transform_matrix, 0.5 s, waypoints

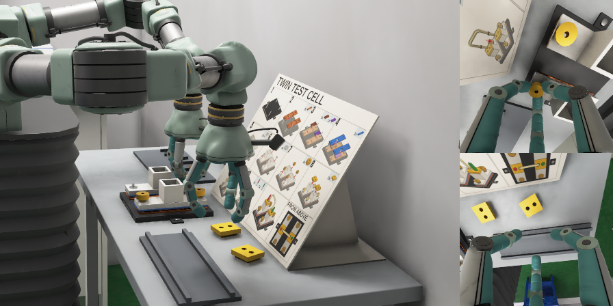R 411 -379 100, 0 1 -100, -61 -79 -1, 55, tips 0 -35 146, 31 17 147, -31 18 147. L 446 -33 49, 0 -1 -100, -59 -81 1, 18, tips 0 18 145, 15 -9 146, -14 -6 145. Base. Camera 10 -1537 535, 32 91 -27, 95 -32 4
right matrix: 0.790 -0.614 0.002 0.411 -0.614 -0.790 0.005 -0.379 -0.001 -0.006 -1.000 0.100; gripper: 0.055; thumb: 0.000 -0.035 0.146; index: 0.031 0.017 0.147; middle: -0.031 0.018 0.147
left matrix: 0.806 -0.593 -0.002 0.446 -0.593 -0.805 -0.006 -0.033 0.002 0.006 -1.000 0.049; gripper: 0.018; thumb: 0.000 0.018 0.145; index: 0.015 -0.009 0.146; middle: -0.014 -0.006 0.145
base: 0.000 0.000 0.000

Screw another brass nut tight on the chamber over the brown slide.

right matrix: 0.790 -0.614 0.002 0.411 -0.614 -0.790 0.005 -0.379 -0.001 -0.005 -1.000 0.099; thumb: 0.000 -0.035 0.147; index: 0.030 0.017 0.147
left matrix: 0.770 -0.637 0.003 0.447 -0.637 -0.771 -0.001 -0.033 0.003 -0.001 -1.000 0.050; gripper: 0.003; thumb: 0.000 -0.006 0.131; index: -0.013 0.014 0.122; middle: 0.019 0.002 0.123
